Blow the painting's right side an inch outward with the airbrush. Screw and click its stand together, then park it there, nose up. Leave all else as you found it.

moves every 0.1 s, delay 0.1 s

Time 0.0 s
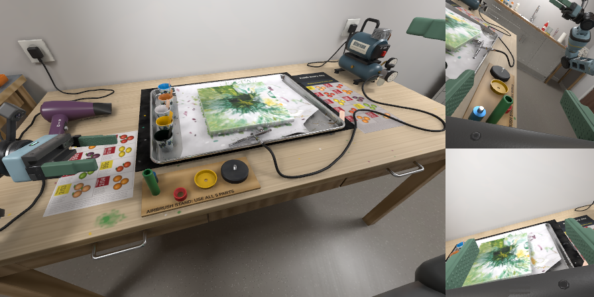C544 R586517338475507597597504524110e641571255 L442567317598507521522467408110e388592234 E485544

hold
R500497500 L500497500
R500490499e503486495 L500489500e502492501
R501481499e505475492 L500480500e504483501
R501475499501500500500e505469493 L500475499501500500500e504478501
R500474500e505469496 L500474500e502478501
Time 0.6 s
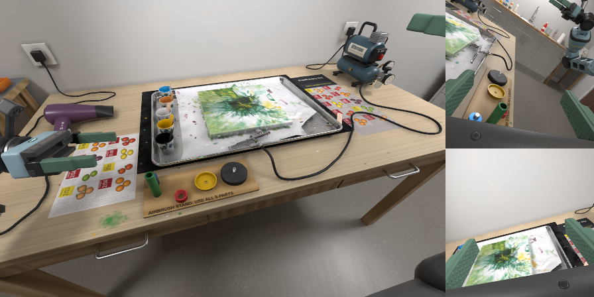C544 R586516339475507597597504524110e642570255 L441565318598507521522468408110e388593236 E485544

R500477500e503473498 L500477500e502480501
R500481500e502477498 L500481500e503481501
R500485501499500500500e501480496 L500486500e504483499
R499492501e501486496 L500493501499500500500e504487499
R499499501 Le503495499
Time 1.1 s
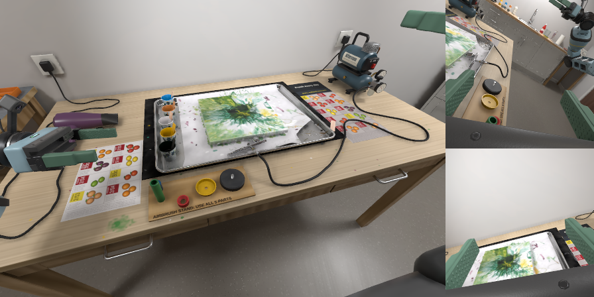C544 R585516342475507597597504524110e643567255 L441565321598507521522468408110e389593239 E485544

hold
hold
hold
hold
E508504
E524513
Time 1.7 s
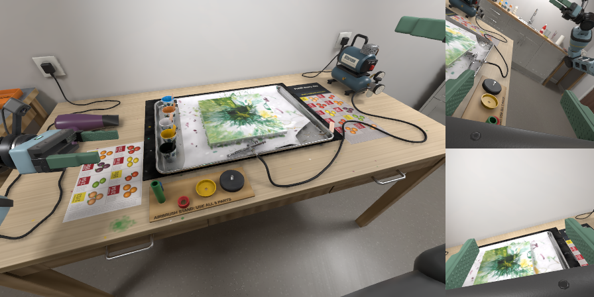C544 R585517342475507597597504524110e643566255 L441567321598507521522467408110e390593239 E485544

E538521
E537521
hold
hold
hold
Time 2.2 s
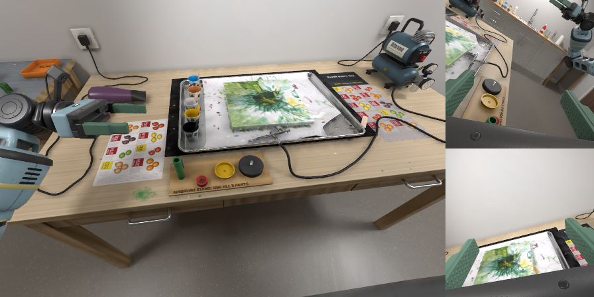C549 R600515329490507599599504510110e645565235 L455565330600507506508467406110e392591256 E494549

hold
hold
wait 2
L494501503504501503485
L487502506509502505465
L481502508512503507500
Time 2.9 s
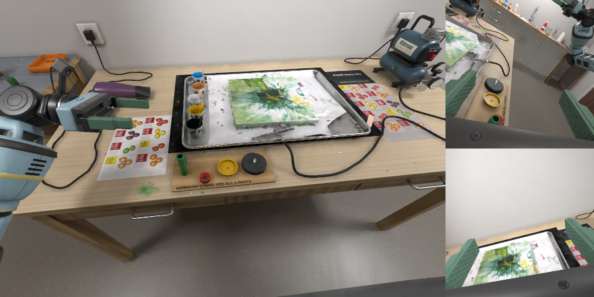C549 R602515328491507599600504509110e645565233 L454565332599509504507472404099e392591258 E494549

L479502510514503509463
L478502511515503509500
L479503511515503509471
L479503511514503509500
L478502511514503509473
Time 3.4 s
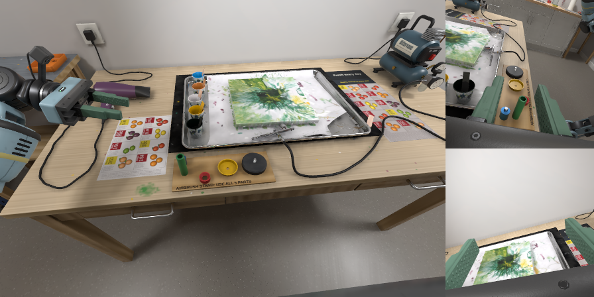C549 R602515328491507599600504509110e645565233 L443567337597524503504499400034e391583263 E494549

L478502511514503509500
L479502511514503509480
L481502510513503508500
L485502508510502507500
L492501504505501504500
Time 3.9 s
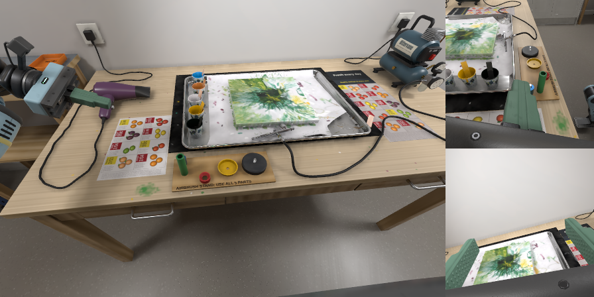C549 R602515328491507599600504509110e645565233 L432568343592538506496524403000e389574267 E494549

hold
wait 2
B504497499
B510492496
L501501502 B517487493
L502501503500500500500 B524482491
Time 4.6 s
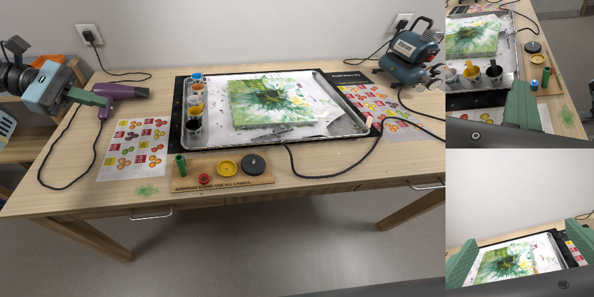C549 R602515328491507599600504509110e645565234 L431568343592540506495526404000e390573269 E494549

B530477488
B536472486
B540469485
B543466484
B546464482
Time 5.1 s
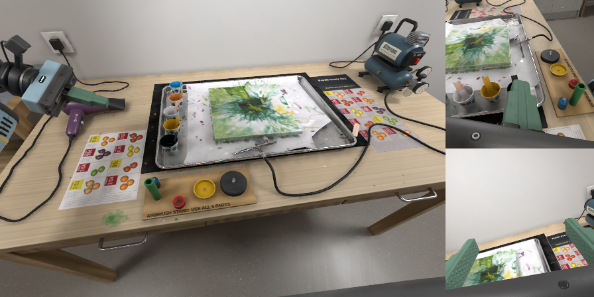C549 R602515328491507599600504509110e645565233 L430568343592540506495526404000e389573268 E494549

B547463481
B547463481
B547464482
B546465482
B543467483
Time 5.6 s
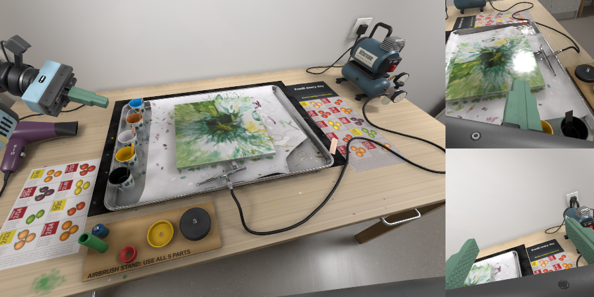C549 R602515328491507599600504509110e645565233 L430568343591540506495526404000e389573268 E494549

B538470485
B533473487
B528478489
B523483491
R499499499 B516488494
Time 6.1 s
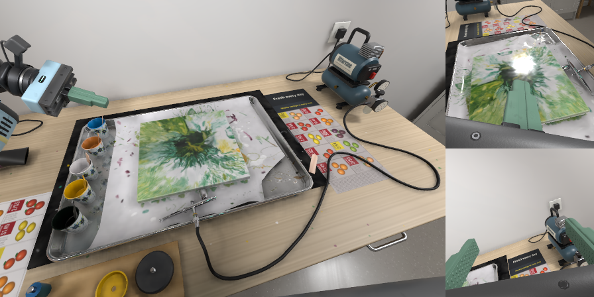C549 R602515328491507599600504509110e645565233 L430568343591540506495526404000e389573268 E494549

B508494497
hold
hold
L499500499
hold
